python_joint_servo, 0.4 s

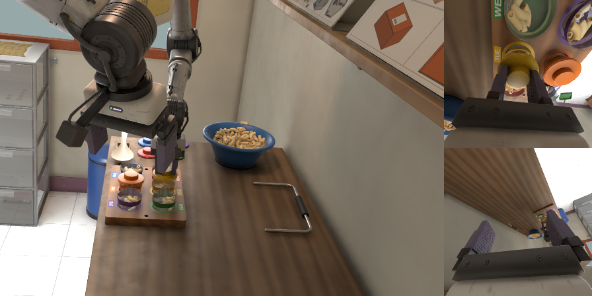R joints 46 113 -70 123 113 -60 -84, 255 -507 472, 2 31 -95, -100 7 0, 94. L joints -6 45 -74 118 6 -73 8, 92 188 104, 0 0 -100, -93 -36 0, 37. Torso joints 630. Base. Camera 503 -1142 775, -17 91 -39, 96 24 13
right.servo_j([0.803, 1.980, -1.221, 2.145, 1.968, -1.051, -1.459])
right.gripper.move(0.094)
left.servo_j([-0.104, 0.793, -1.283, 2.058, 0.111, -1.268, 0.138])
left.gripper.move(0.037)
torso.move(0.630)
base.move(0.000, 0.000, 0.000)

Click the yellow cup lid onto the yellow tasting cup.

left.servo_j([-0.104, 0.775, -1.287, 1.997, 0.105, -1.225, 0.127])
left.gripper.move(0.036)
